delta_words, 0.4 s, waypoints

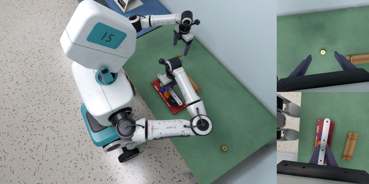R 123 962 478, 0 100 1, 86 0 51, 23. L 221 980 789, 0 100 -1, 54 -1 -84, 100. Base. Camera 1056, -6 90 43, 100 7 0

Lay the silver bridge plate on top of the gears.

R down 10 tipaway 0 close 23 L down 34 near 1 tipaway 1 close 40 B500500500
